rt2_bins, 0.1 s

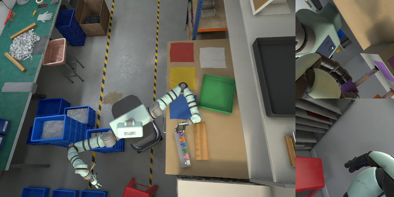R 378 -423 198, 0 0 -100, 100 0 0, 81, tips 13 -10 103, 18 89 104, 3 90 105. L 363 307 86, 60 -75 -29, 79 61 7, 18, tips 13 -22 105, 18 -54 105, 3 -53 106. Base. Camera 565 115 1592, -38 7 -92, 47 87 -13

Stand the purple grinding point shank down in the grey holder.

0 128 128 128 128 128 128 0 128 128 128 128 128 128 128 128 128 128 128 127 128 128 128 244 128 128 128 128 128 128 128 128 128 128 128 128
